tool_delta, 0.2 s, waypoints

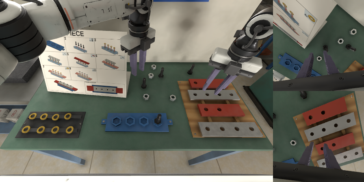R 313 390 308, -1 100 0, 88 0 -48, 36. L 6 365 397, -1 100 -1, 72 1 69, 36. Base. Head 0 53. Camera 1305, 0 80 61, 100 0 0

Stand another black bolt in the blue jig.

R500500500500501500500 L489530532499500501500
